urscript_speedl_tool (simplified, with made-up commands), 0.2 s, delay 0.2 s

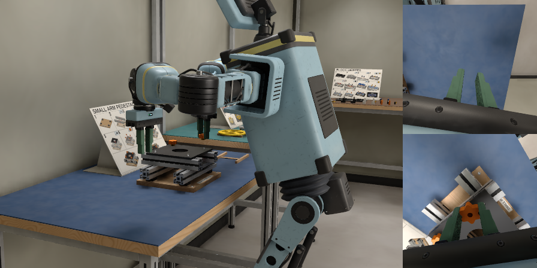R 12 356 1976, 0 100 1, 59 1 -81, 30. L -167 312 1491, 0 100 0, -62 0 -79, 22. Base. Camera 525, 0 17 98, 100 -1 0

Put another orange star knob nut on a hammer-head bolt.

right: speedl(in_tool([-0.012, 0.011, 0.002, -0.03, -0.01, -0.07]), a=5)
right: rq_move(255)
left: speedl(in_tool([0.000, 0.000, 0.000, 0.00, 0.00, 0.00]), a=5)
left: rq_move(205)
set_base([0.000, 0.000, 0.00])
